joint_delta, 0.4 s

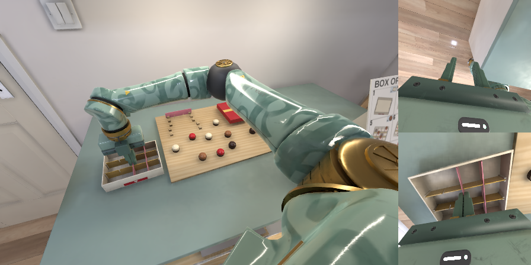R joints 107 30 -99 90 -118 98 -125, 566 -139 832, -1 0 -100, -42 -91 0, 0. L joints 94 39 -70 97 131 -131 -103, 551 201 899, 0 -1 -100, -45 -89 1, 38. Torso joints 200. Base. Head -46 42. Camera 188 -61 1239, 51 -54 -66, -72 -69 0

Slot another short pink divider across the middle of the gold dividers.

R500500498505496499506515 B500500500 E501500
